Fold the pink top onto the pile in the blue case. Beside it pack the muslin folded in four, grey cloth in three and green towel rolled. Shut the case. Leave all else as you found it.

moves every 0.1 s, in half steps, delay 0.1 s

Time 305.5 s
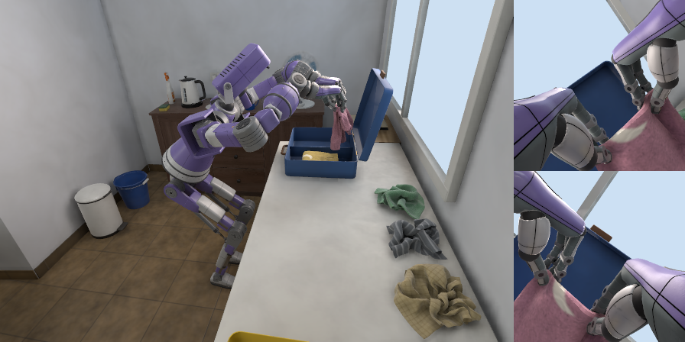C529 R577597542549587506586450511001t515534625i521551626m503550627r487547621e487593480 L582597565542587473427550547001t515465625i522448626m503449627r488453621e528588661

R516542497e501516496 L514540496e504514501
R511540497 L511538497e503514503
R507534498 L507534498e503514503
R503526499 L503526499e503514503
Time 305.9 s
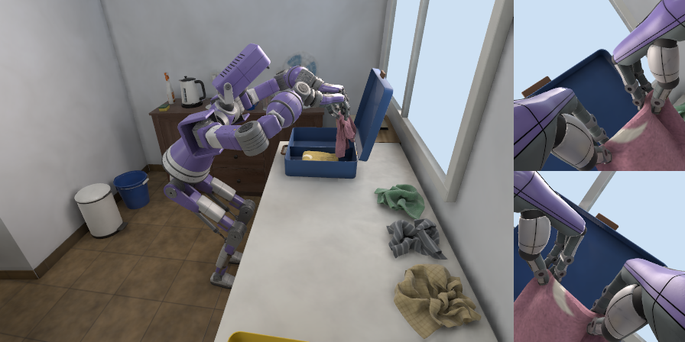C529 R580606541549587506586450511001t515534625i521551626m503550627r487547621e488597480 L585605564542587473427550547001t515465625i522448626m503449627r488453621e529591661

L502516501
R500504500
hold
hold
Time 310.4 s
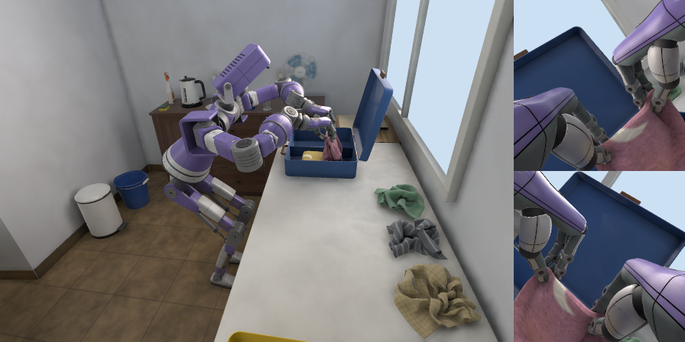C529 R566630544548588506587452511001t515534625i521551626m503550627r487547621e482608474 L571630567540588474426548547001t515465625i522448626m503449627r488453621e529602667

R468532509500500506500 L468530509503500505500
R466530508 L466530508503500505500
R466530508499500504500 L466532508
R467530506498500506500 L467530506503500503500
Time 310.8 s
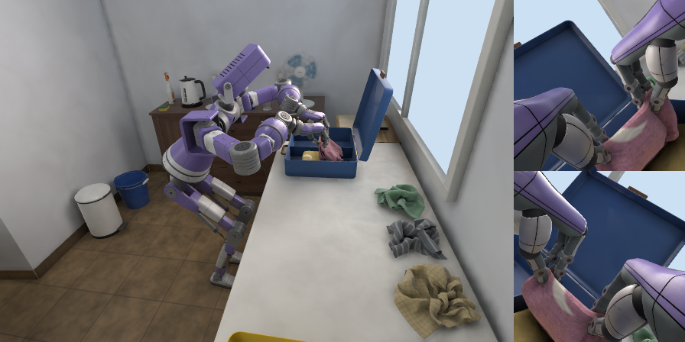C529 R560635545545589506588454511001t515534625i521551626m503550627r487547621e481610473 L565635568538589476425545548001t515465625i522448626m503449627r488453621e528604668

R466530508498500506500 L466528508503500505500
R464530508498500506500 L464528508503500505500
R464528508501500504500 L464528508503500503500e500508500
R464526508501500504500 L464528508503500505500e499504502
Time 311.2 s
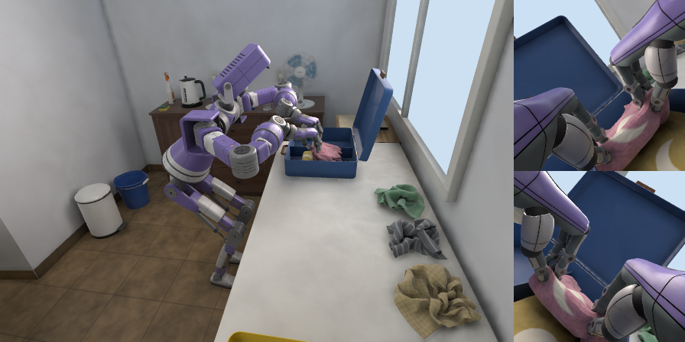C529 R552642547542591505590458512001t515534625i521551626m503550627r487547621e479613472 L556642570536591478423542549001t515465625i522448626m503449627r488453621e528607669

R464526508500500506500 L464526508503500505500
R470522508 L470522508
R477516505499500504500 L477518505503502503500
R487510502 L489508503
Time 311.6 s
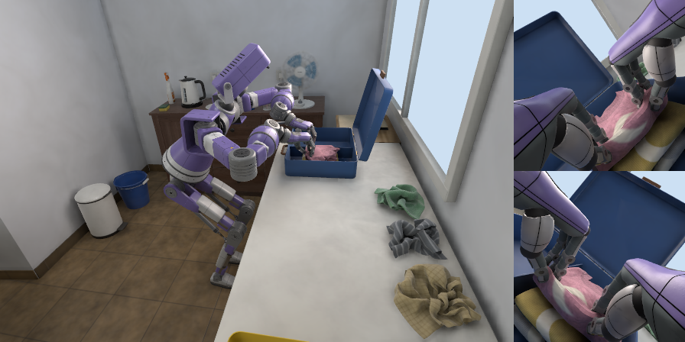C529 R545647549539592505591460511001t515534625i521551626m503550627r487547621e478615471 L550647571533592479423539549001t515465625i522448626m503449627r488453621e528608669

R496504501 L496502501
hold
hold
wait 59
R497504497499500502500 L497504497501500503500
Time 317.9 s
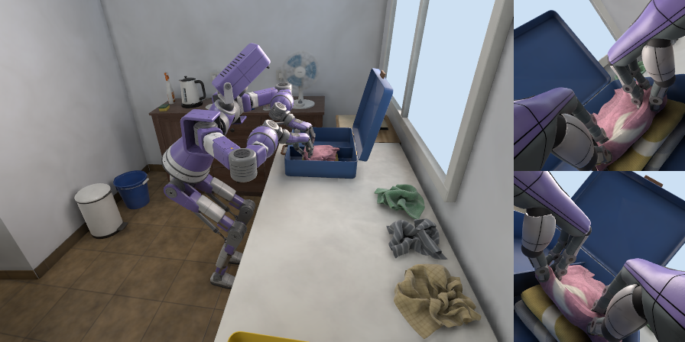C529 R545647549539592505591461512001t515534625i521550626m503550627r487547621e478615471 L550647572533592479423539550001t515465625i522448626m503449627r488453621e528608669

R495508496498500506500e499490497 L495510494503498505500
R493510496500500508500 L494512494503498505500
R494508494500500508500 L495510496503500505500
L495506496
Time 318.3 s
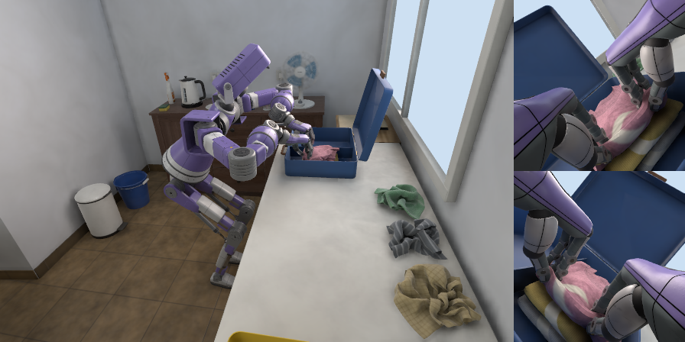C529 R543649548535594505593465512001t515534625i521551626m503550627r487547621e478614471 L549649571530593481421536550001t515465625i522449626m503449627r488453621e529609667

L499504497501500503500
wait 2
L498502499
Rt505540480 Lm502514492
Rt503533485i498482492m501491494r500503501 Lt503467485i498519491m502509494r499496501
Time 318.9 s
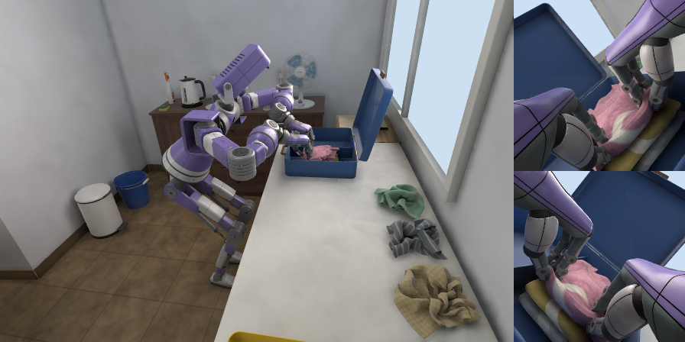C529 R543649548534594504593466512001t515534625i521551626m503550627r487547621e478614471 L548649570529594481421535550001t515465625i522449626m503449627r488453621e530609666

Rt501512495i500500499m500506498r500512501 Lt501488495i499501498m501495498r499489501
Rt500491499i500516500m501517499r500522501 Lt500509499i500485500m500484499r500479501
Rt499485500i499520499m501519499r500523501 Lt499515500i501481499m499479500r500479500
Rt499482500i499520498m501516499r501513499 Lt499518500i500481498m499484499r501486499
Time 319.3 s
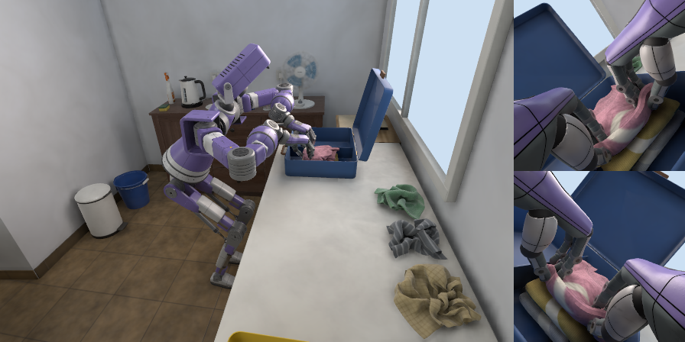C529 R543649548534594504593466512021t515529624i521564626m504565625r487568623e478614471 L548649570529594481421534550021t515471624i521436626m504434626r487434622e530609666

Rt500491500m500508500 Lt500509500i500486498m500493499
Rt500498500i500503500r500501499 Lt500502500i500492499m500499500r500498500
Ri500498501 Li500501501
Li500504501
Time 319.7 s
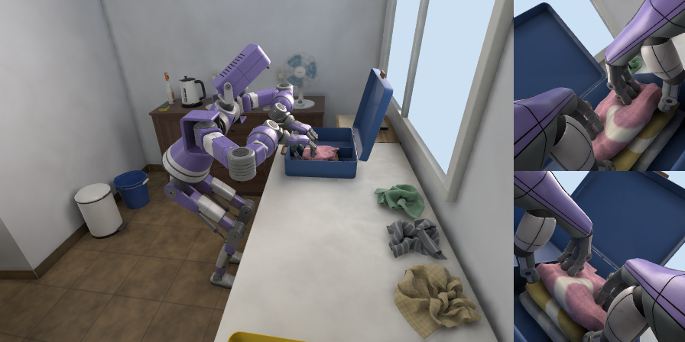C529 R543649548534594504593466512038t515520624i521574625m504573625r487573621e478614471 L548649570529594481421534550039t515479624i521423624m504427625r487427622e530609666

Rt500501500m500499500
hold
hold
Li500501501
hold
Li500501500
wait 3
R494488500 L495488503
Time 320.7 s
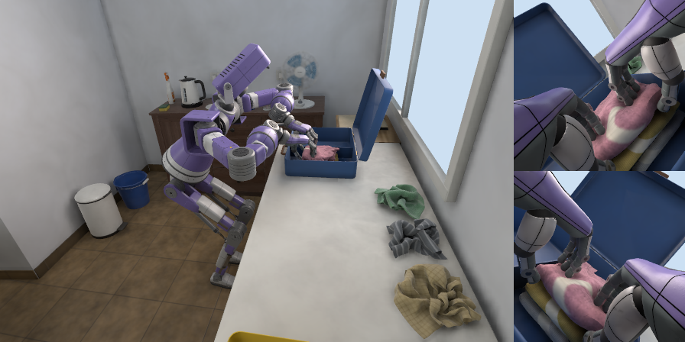C529 R543649548534594504593466512036t515521624i521572625m504572625r487573621e478614471 L548649570529594481421534550036t515479624i521428625m504428625r487427622e530609666

R487474500 L489474507
R482462498 L484462510e494470513
R478458495499498502500 L484456512502502501500
R482454492498496506500 L488454513505504506500
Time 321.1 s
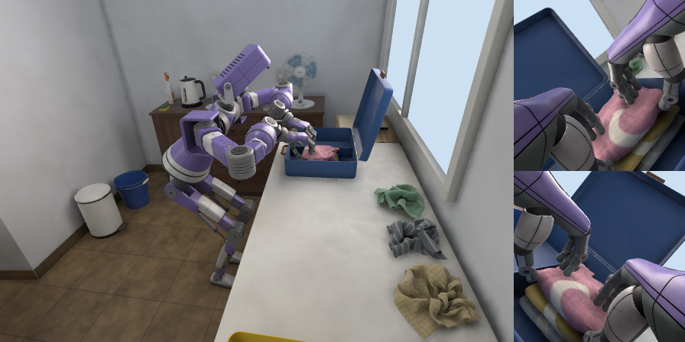C529 R540644547534594504593466512036t515521624i521572625m504572625r487573621e476610470 L546644572529594481421535550036t515479624i521428625m504428625r487427622e528604668

R484456491496494511500 L492456512508506509500
R489456488498492514500 L494458513509508511500
R488458484497492516500 L494458513510508514500
R489460482497490516500 L495458511510508514500
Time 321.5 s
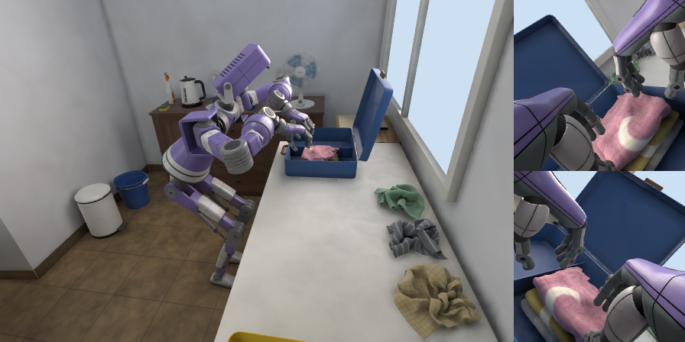C529 R537635545526596504595474517036t515521624i521572625m504572625r487573621e473604468 L544635575522596485421526556036t515479624i521428625m504428625r487427622e526597671

R489462480497490516500 L496462511510510514500
R491464476497492516500e481472494 L498464512510510514500e487472507
R491466474495492515500 L501466511508508513500
R493470475496494513500 L501470509507506511500
